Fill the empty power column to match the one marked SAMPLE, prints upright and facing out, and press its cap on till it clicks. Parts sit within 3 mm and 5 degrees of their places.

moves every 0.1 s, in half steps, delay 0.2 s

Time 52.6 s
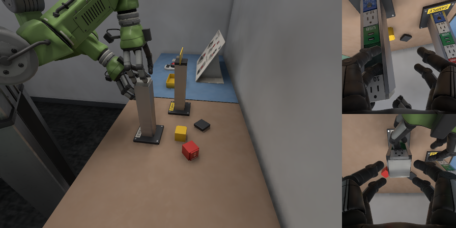C537 R477552375512599498514500599056t518464646i518536646m482536646r482464646e421520325 L473574389572569489531482593064t518540647i518460647m482460647r482540647e361542431

R571506542499458503500 L480526503
R596524539498430505500 L474516505
R608542526498408505500 L470506505
R607560501500398504500e559506538 L470500507e485496512
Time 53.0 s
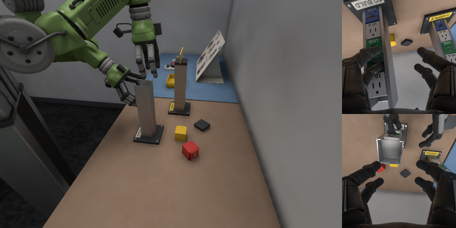C537 R489551382510600499492501600063t518460646i518539646m482540646r482460646e432518337 L470582389572569489531482593064t518540647i518460647m482460646r482540647e357541434

R597574475501394504500 L473502512501498504500
R581582447503394503500 L472506534504498522500
R565584429504394500500 L471508555507500542500
R547586414506396500500 L473508565508502557500
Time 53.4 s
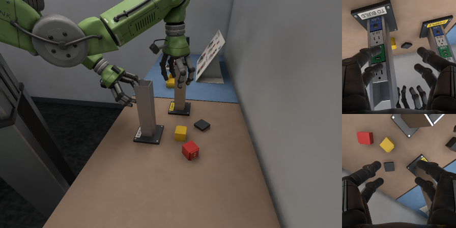C537 R509563382503600503433500574063t518460646i518540646m482540646r482460646e442519343 L464582391571570490531483594064t518540647i518460647m482460646r482540647e354540437

R531586405508396497500 L473508565509502559500
R517584402508398497500 L480506550507500542500
R506582406508404497500 L486504533505500524500
R494574426507428495500 L492502518502500512500
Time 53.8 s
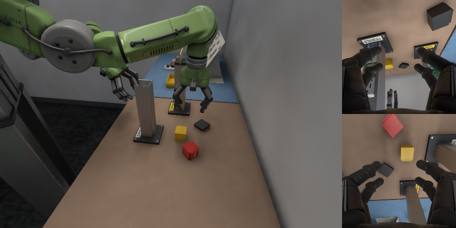C537 R520581365497600508400497505063t518460646i518540646m482540646r482460646e447522341 L458585404542590493537490593064t518540647i518460647m482460646r482540647e358542426

R486564450505454496500
R488550473501476497500
R493534488499490498500
R497516497
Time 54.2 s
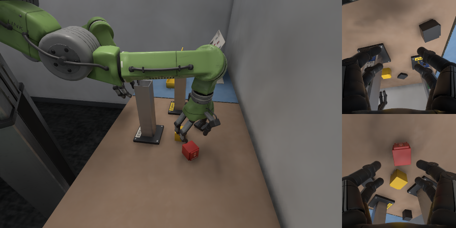C537 R520597349493599511412499452063t518460646i518540646m482540646r482460646e447524338 L456585409532595495538493592064t518540647i518460647m482460646r482540647e362543424

hold
R498500501
hold
R496500501i500499500r500501500
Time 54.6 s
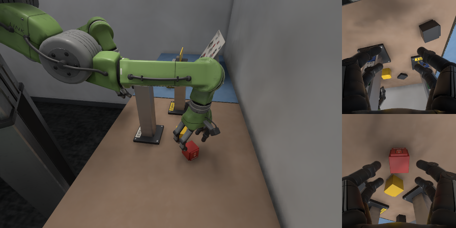C537 R519602348493599510414499448063t518460646i518540646m482540646r482460646e447526338 L456585409532595495538492592064t518540647i518460647m482460646r482540647e362543424

R496508500t500504500i500494500m500494500r500506500
R494520500t500501500i500499500m500499500r500501500
R496530500t500505500i500494500m500493500r500506500
R497534499501500497500t500499500i500502500m500501500r500498500
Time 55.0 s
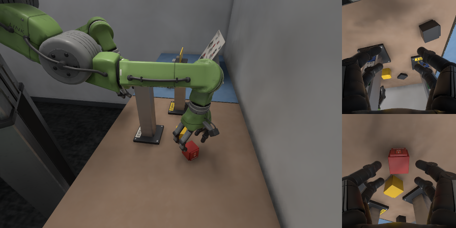C537 R519603348493599510414499449059t518462646i518537646m482538646r482463646e447526338 L456585409532595495538492592064t518540647i518460647m482460646r482540647e362543424

R497530499
R496522501
R498510501
hold
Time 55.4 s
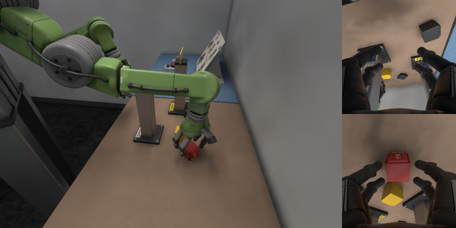C537 R518610348494599511414500449059t518462646i518537646m482537646r482462646e447528338 L456585409532595495538492592064t518540647i518460647m482460646r482540647e362543424

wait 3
Rt500503500i500497500m500497500r500503500
R498500501t500508500i500492500m500492500r500508500
R498502501t500512500i500488500m500488500r500512500
R497502499t500502500i500496500m500496500r500504500
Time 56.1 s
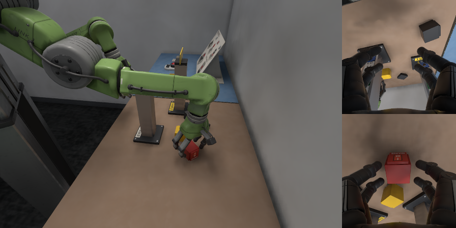C537 R518611348494599511414500449060t518462646i518538646m482537646r482462646e447529338 L456585409532595495538492592064t518540647i518460647m482460646r482540647e362543424

R497502499t500512497i500481495m500481495r500519495
Rt500525491i500464485m500465485r500536486
R500500500t500534486i500455477m500455477r500546477
R500500500t500532486
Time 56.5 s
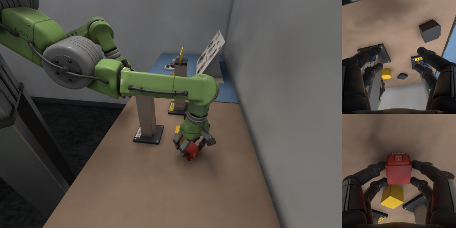C537 R518612348494599511414500449041t518471646i518528646m482528646r482471646e447529338 L456585409532595495538492592064t518540647i518460647m482460646r482540647e362543424

Rt500531487i500457478m500457478r500543478e504494500
Rt500529488i500458480m500459480r500541480
Rt500528489i500460481m500460481r500540481
R497496499t500527489i500461482m500461482r500539482
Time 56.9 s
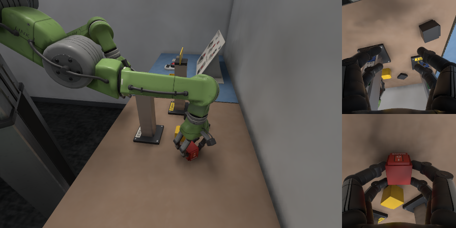C537 R518612348494599511414500449038t518473645i518527646m482527645r482473645e448529338 L456585409532595495538492592064t518540647i518460647m482460646r482540647e362542424

R497482499
R498462501500502500500
R503434503498512501500
R509410507496528501500
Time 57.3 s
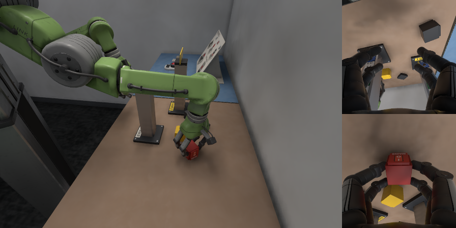C537 R518609348494599511414501449038t518473645i518527646m482527645r482473646e447528338 L456585409531595495538492592064t518540647i518460647m482460646r482540647e362542424

R516398531494552502500
R516398556494574502500
R509402578494586502500
R497406591494592502500
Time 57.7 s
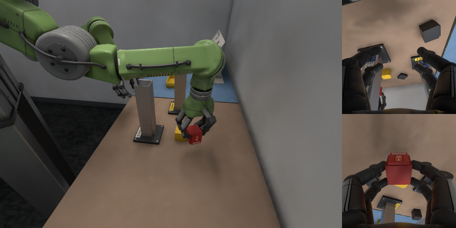C537 R521590352497600509403499475038t518473645i518527646m482527645r482473646e446524338 L456585409532595495538492592064t518540647i518460647m482460646r482540647e362542424

R481408594496594500500
R466408592497594499500e494478517 Le500502500
R449408583499594498500
R435410571499594498500
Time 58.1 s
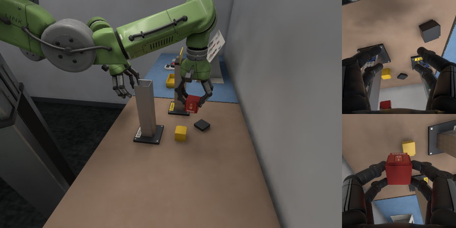C537 R520571371503600505409500542038t518473645i518527646m482527645r482473646e446521341 L456585409531595495538492592064t518540647i518460647m482460646r482540647e362542424

R415416553501594497500
R399426533503592497500
R388446503503590497500
R387464476503584497500
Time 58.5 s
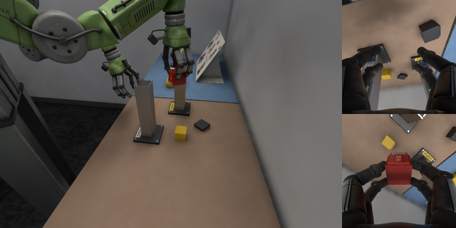C537 R504552384509600502457502590038t518473645i518527646m482527645r482473646e441517343 L456585409531595495538492592064t518540647i518460647m482460646r482540647e362542424

R402484459503562497500
R424500456502538499500 L499500498
R450510463501520502500
R469510475
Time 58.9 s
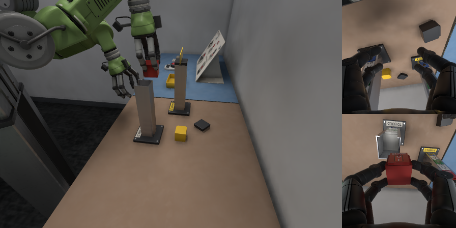C537 R483545379513599499508500600038t518473645i518527646m482527645r482473646e428516332 L455585409532595495538492592064t518540647i518460647m482460646r482540647e362542424

R485508488499502503500
hold
hold
hold
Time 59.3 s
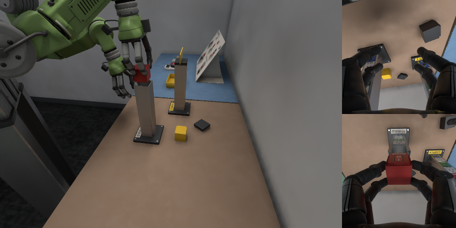C537 R477547375512599499514499599038t518473645i518527646m482527645r482473646e421518325 L456585409532595495538492592064t518540647i518460647m482460646r482540647e362542424

hold
R499504498
R500508500
R499510503
R499510503
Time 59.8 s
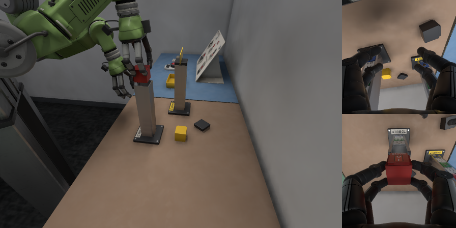C537 R477548375512599498514500599038t518473645i518527646m482527645r482473646e421518325 L456585409532595495538492592064t518540647i518460647m482460646r482540647e362542424

R500510500
R499510498
R500508500
R498508501
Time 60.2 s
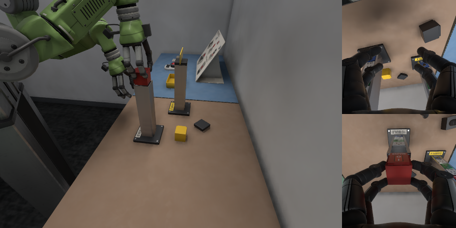C537 R477550375512599498514500599038t518473645i518527646m482527645r482473646e422520325 L456585409532595495538492592064t518540647i518460647m482460646r482540647e362542424

R497510499
R499510498
R500510500
R498510501
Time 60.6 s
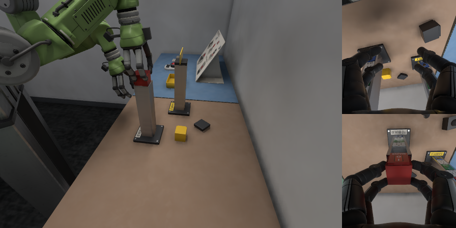C537 R477552375512599498514500599038t518473645i518527646m482527645r482473646e421522325 L456585409532595495538492592064t518540647i518460647m482460646r482540647e362542424

R498506501
R500502500
hold
hold
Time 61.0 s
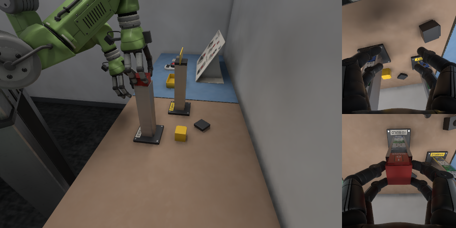C537 R477554375512599498514500599038t518473645i518527646m482527645r482473646e421523325 L456585409532595495538492592064t518540647i518460647m482460646r482540647e362542424

R497500499t500523491i500466486m500466486r500534486
R497502499t500510497i500485496m500485496r500515496
Rt500499500i500500501m500500501r500500501
R500502500t500499500i500501500m500501500r500499500
R500502500t500499500i500501500m500501500r500499500
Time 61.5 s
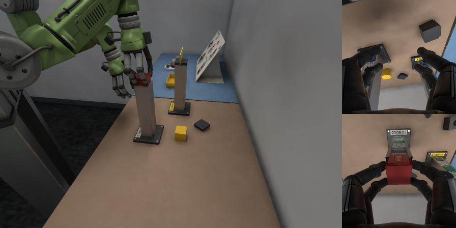C537 R477555375512599499514500599040t518472645i518528646m482528646r482472646e421524325 L456585409532595495538492592064t518540647i518460647m482460646r482540647e362542424

Rt500499500i500501499m500501499r500499499
R498488501t500496500i500504500m500504500r500496500
R500474500t500489500i500512500m500511500r500489500
R508470504t500486501i500514501m500514501r500486501
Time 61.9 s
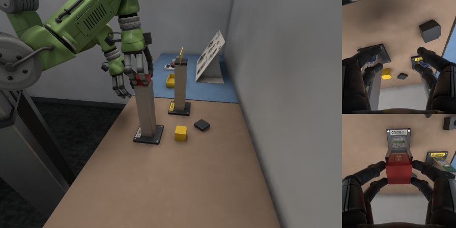C537 R477555375512599498514500599044t518470646i518530646m482530646r482470646e421524325 L456585409532595495538492592064t518540647i518460647m482460646r482540647e362542424

R519476512
R546486526m500506500
R571498536e550494554 Le500502500
R594520536500502500500e558502560
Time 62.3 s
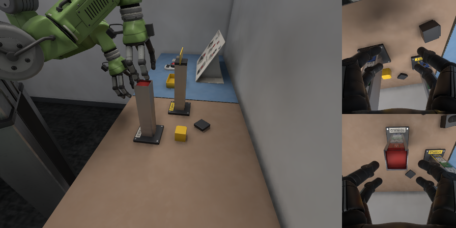C537 R480549377512599498514500599072t518456647i518544647m482543647r482456647e423520327 L456585409532595495538492592064t518540647i518460647m482460646r482540647e362542424

R604542528502508499500e562510552
R602564509504520500500
R591582492505532502500
R579594484506540504500
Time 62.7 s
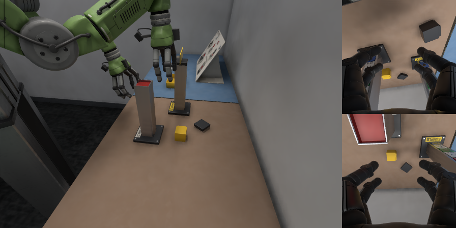C537 R501556384510599498519500598073t518455647i518545647m482545647r482455647e436520339 L456586409532595495537492592064t518540647i518460647m482460646r482540647e362543424

R572602480508542504500
R571604489505544502500
R569602502503544503500
R570598517503542503500
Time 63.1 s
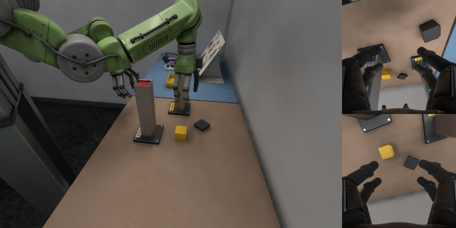C537 R518577380505600499546499589073t518455647i518545647m482545647r482455647e447529345 L456585409532595495537492592064t518540647i518460647m482460646r482540647e362543424

R565592527505538502500
R551580528504530500500
R532568522502522499500
R516550513501512497500
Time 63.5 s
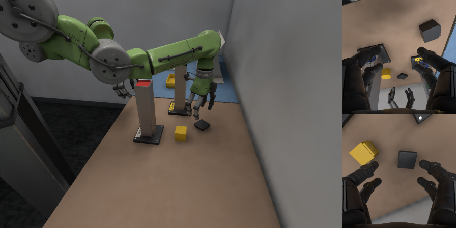C537 R532597385500600499570501572073t518455647i518545647m482545647r482455647e461533351 L456586409532595495537492592064t518540647i518460647m482460646r482540647e362543424

R504532505501506497500
R498516501
hold
R498500501
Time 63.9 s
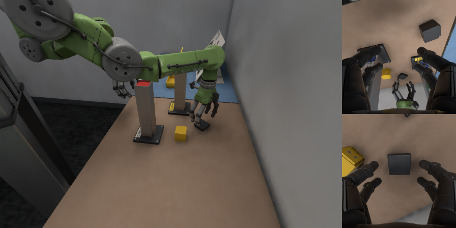C537 R536607387499600499576501566073t518455647i518545647m482545647r482455647e467533354 L456585409532595495538492592064t518540647i518460647m482460646r482540647e362543424

R498500501502500499500
hold
hold
hold
